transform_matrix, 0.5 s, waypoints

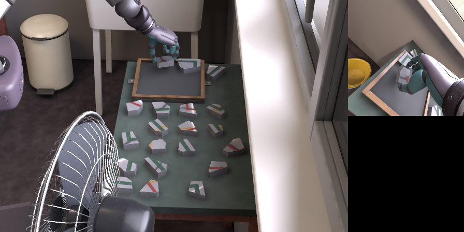R 603 202 60, 1 0 -100, 100 -5 1, 33, tips 15 14 124, 15 79 125, 6 45 62, -10 43 56, -22 41 51. Base. Camera 235 -1382 1052, 20 77 -60, 97 -24 1
matrix: 0.045 0.999 0.013 0.603 0.999 -0.045 0.001 0.202 0.002 0.013 -1.000 0.060; gripper: 0.033; thumb: 0.015 0.014 0.124; index: 0.015 0.079 0.125; middle: 0.006 0.045 0.062; ring: -0.010 0.043 0.056; little: -0.022 0.041 0.051
base: 0.000 0.000 0.000

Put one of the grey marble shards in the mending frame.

matrix: 0.045 0.999 0.014 0.605 0.999 -0.045 -0.017 0.199 -0.016 0.015 -1.000 0.052; gripper: 0.018; thumb: 0.016 0.032 0.121; index: 0.017 0.061 0.122; little: -0.021 0.041 0.051
